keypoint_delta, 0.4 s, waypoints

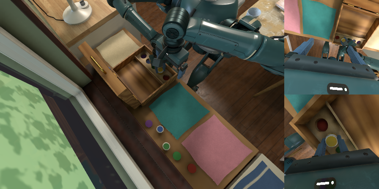R 35 784 450, 7 97 -24, -96 0 -27, 36. L 59 499 303, 0 100 0, -64 0 77, 110. Base. Camera 829, -10 93 34, 99 10 0

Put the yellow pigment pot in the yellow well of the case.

R500501500514500504486500496 B500500500
